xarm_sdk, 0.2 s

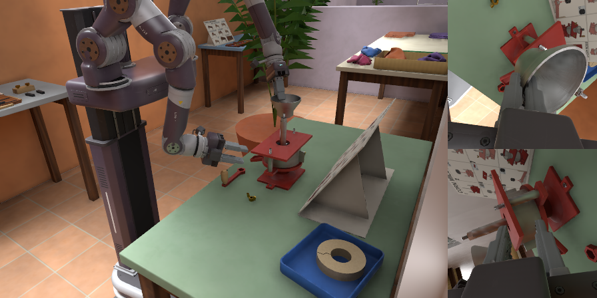R 409 -28 136, 74 59 -33, -29 -17 -94, 32. L 435 273 239, 34 -40 -85, 56 -64 52, 7. Base. Camera 803 -874 622, -43 79 -44, 89 46 -4
right.set_servo_cartesian([408.8, -28.0, 136.3, -109.4, 2.7, -52.3])
right.set_gripper_position(292)
left.set_servo_cartesian([434.8, 273.2, 238.6, 148.6, 0.4, 40.9])
left.set_gripper_position(67)
base.move(0.0, 0.0, 0.0)

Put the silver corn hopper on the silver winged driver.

right.set_servo_cartesian([407.4, -34.6, 138.3, -117.7, 2.4, -58.2])
left.set_servo_cartesian([450.0, 232.5, 274.0, 148.5, 0.3, 36.4])
left.set_gripper_position(1)
base.move(-0.1, -0.1, 0.0)
